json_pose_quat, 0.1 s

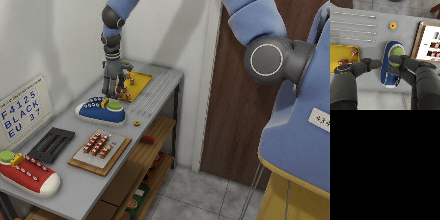R 126 -845 945, 1 2 -100, 95 30 1, 13, tips 0 -19 159, 15 18 160, -15 17 160. Base. Camera 856 -39 1670, -64 -47 -60, -61 80 2
{"arm": {"position": [0.126, -0.845, 0.945], "rotation": [0.002, -0.591, -0.807, -0.009], "gripper": 0.013, "thumb": [0.000, -0.019, 0.159], "index": [0.015, 0.018, 0.160], "middle": [-0.015, 0.017, 0.160]}, "base": [0.000, 0.000, 0.000]}

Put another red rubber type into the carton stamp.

{"arm": {"position": [0.070, -0.872, 0.944], "rotation": [0.000, -0.704, -0.710, -0.003], "thumb": [0.000, -0.018, 0.159], "index": [0.015, 0.017, 0.159], "middle": [-0.015, 0.016, 0.159]}}
